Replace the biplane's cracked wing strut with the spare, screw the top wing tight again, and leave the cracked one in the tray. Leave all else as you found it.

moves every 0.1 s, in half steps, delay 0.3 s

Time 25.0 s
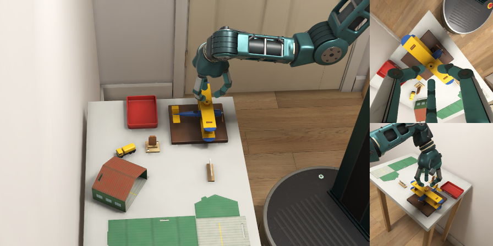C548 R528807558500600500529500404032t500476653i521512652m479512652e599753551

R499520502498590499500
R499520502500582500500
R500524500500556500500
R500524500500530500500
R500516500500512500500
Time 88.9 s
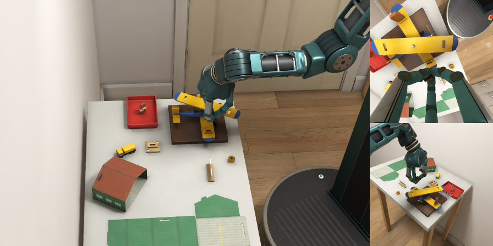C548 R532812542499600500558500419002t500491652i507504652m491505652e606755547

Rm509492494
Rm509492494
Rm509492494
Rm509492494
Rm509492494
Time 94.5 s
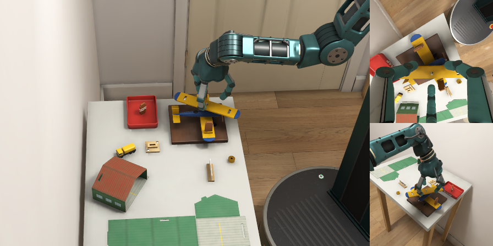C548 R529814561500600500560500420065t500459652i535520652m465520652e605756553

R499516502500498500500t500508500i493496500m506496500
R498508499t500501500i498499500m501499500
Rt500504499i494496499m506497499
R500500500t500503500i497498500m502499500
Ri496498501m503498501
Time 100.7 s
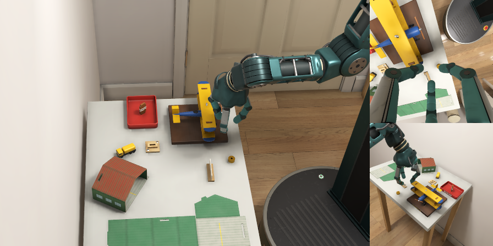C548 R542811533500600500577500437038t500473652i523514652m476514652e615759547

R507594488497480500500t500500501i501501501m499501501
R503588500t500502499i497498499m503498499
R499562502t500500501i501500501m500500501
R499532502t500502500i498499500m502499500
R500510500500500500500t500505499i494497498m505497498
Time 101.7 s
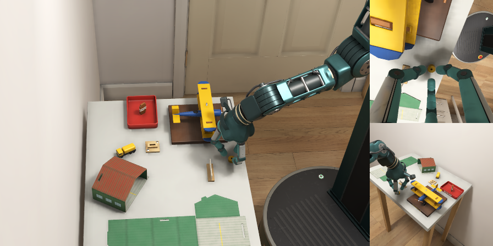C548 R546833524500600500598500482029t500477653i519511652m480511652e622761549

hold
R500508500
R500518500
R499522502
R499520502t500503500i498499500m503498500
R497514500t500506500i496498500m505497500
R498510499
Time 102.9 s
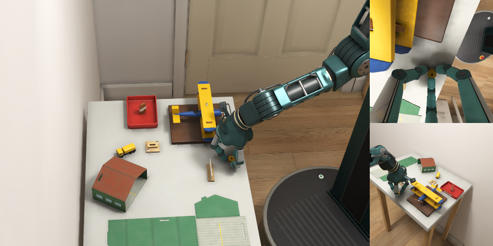C548 R546837524500600500598500481020t500482653i517510652m484509653e620760548

R500480503i489493494m512493494
R500456500t500509496i488493494m512493494
R499426502
R496406512m512493493
R481410536i488493493
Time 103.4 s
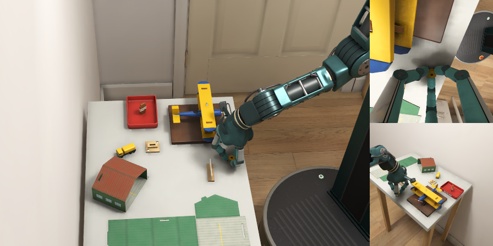C548 R546835524500600500598500481014t500485651i514508652m487508652e621761548

R467428563
R455454584
R449474595
R448484599
R449484595
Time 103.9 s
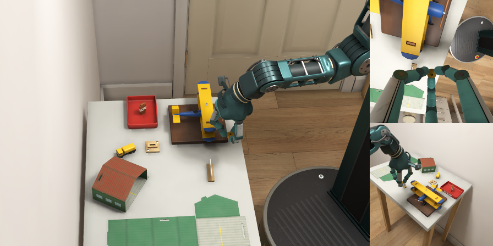C548 R543816531500600500598500481014t500485651i514508652m487508652e622761551

R460488578
R472492554
R486496527
hold
hold
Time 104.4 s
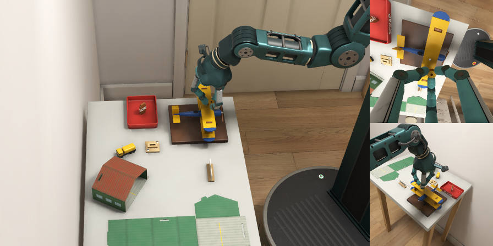C548 R530811555500600500598500482014t500485652i514508652m487508652e613759555

hold
hold
hold
hold
R500514500
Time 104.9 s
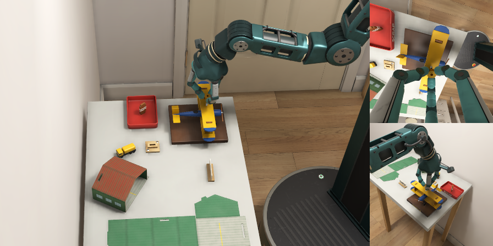C548 R528810558500600500598500481014t500485652i514508652m487508652e611758556

R501526498
R501528498
R498520499
hold
R500504500
hold
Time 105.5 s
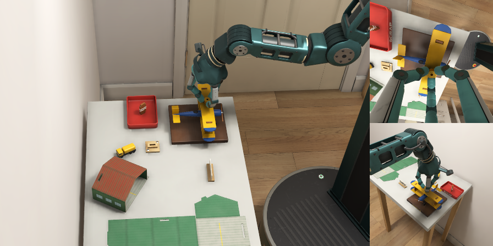C548 R528814558500600500598500481014t500485652i514508652m487508652e611758556

hold
R500502500500544500500
R500502500500586500500
R500502500500610500500
R500502500500618500500
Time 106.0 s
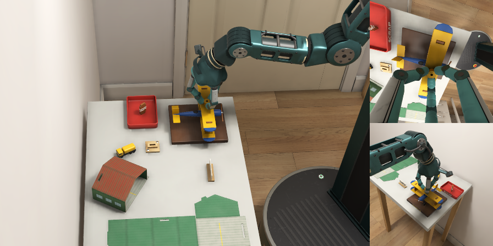C548 R528816558500600500598500481014t500485652i514508651m487508652e611758556

R498502499500622500500
R498502499500624500500
R498502499500622500500
R498502499500624497500
R498502499498624499500i489492494m512492494
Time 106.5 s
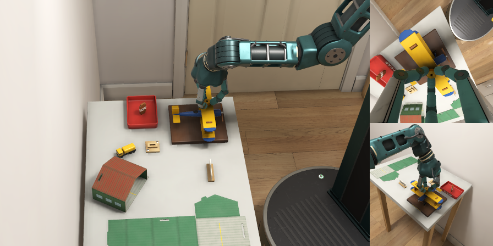C548 R528816558500600500534500406014t500485652i514508651m487508651e597752551

R498500499498622499500t500508496i490493495m510493494
R498500499498588499500t500504499i496497498m505497498
R498498499t500499500i500500499m500500499
R498498499498474499500t500499500i501500500m499500500
R500498497499418502500t500498500i501501500m499501500
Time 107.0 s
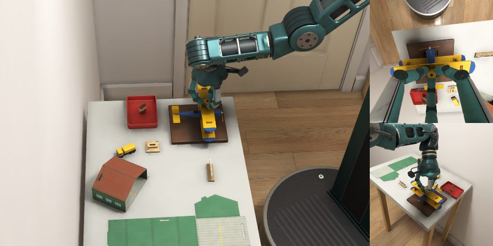C548 R528816558499600500440500420014t500485652i514508651m487508652e581740551

R500498497499386502500t500498500i501501500m498501500
R501498498500378500500t500497499i503502500m497502500
R500500500500378500500t500491499i507504500m492504500
R502502501502378501500t500497500i501501501m498501501
R502502501502378501500t500503501i497498501m503498501
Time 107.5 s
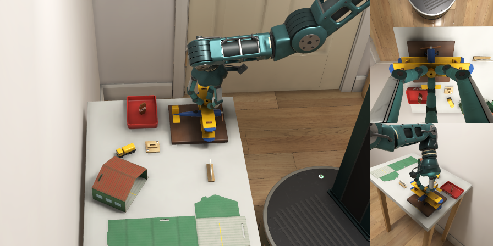C548 R528815558500600499478499403020t500481652i516509652m485509652e590747550

R503500500500376500500t500508501i497498501m503498501
R502500501500380500500t500504500i496497500m505497500
R502502501499388502500i498499499m502499499
R499502502500412503500t500504498i494496497m506496497
R499500502500454503500t500508497i489494495m510494495
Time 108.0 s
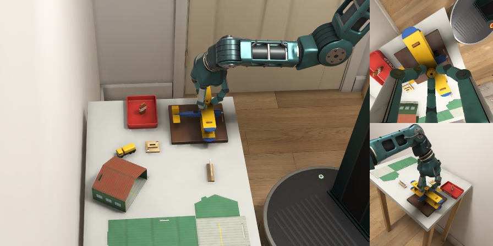C548 R528815558501600500569499428022t500481653i517510653m483510653e605756553

R499500502500504500500t500511495i486492493m513492493
R500502500500558500500t500508497i489494495m511494495
R500502500500594500500m511494494
R500502500500612500500t500508496i489494494m512493494
R500502500501620498500t500509495i488493493m512493493
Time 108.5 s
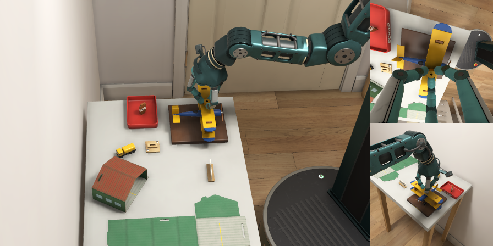C548 R528816558500600500597500477015t500484652i514508652m487508652e611758556

R500502500501624498500
R500502500500624500500t500509496
R500500500500622500500
R500500500500624500500
R500500500498624499500
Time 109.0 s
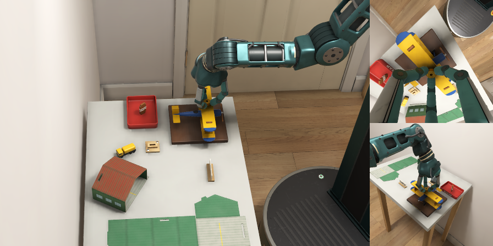C548 R528816558500600500536500407014t500484651i513508651m487507651e599753551

R500500500500612497500t500506497i492495496m509495496
R500498500501568498500t500502499i498499499m503499499
R500496500501514498500t500499500i501500500m499500500
R500498500500450500500t500499500i501501500m499501500
R501498498499402502500t500498500i501501500m498501500
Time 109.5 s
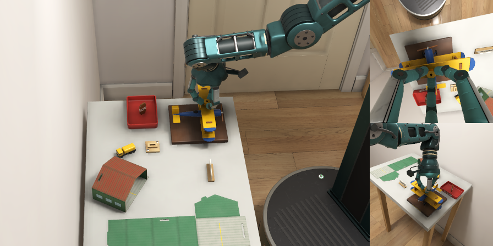C548 R528816558500600500435499424014t500484652i513508651m487507651e579739551

R503498500499380502500t500498500i501501500m498501500
R502500501500378500500t500494500i505503500m494504500
R502500501502378501500t500493500i507504500m492504500
R500502500502376501500t500503501i497498501m503499501
R503502500500376500500t500504501i497498501m503498501
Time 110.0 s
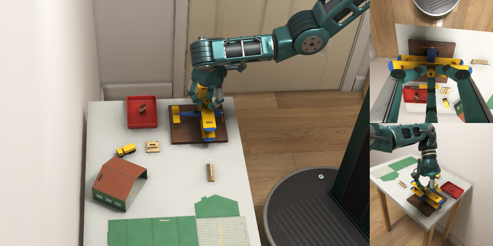C548 R528815558500600499476499403020t500481652i516509652m485509652e588746550

R502500501500378500500t500505500
R502500501502386501500t500503499i498499499m502499499
R499500502500394503500t500505498i494497497m505497497
R499502502500428503500t500504500i497498500m503498500
Rt500502499i495497498m504498498
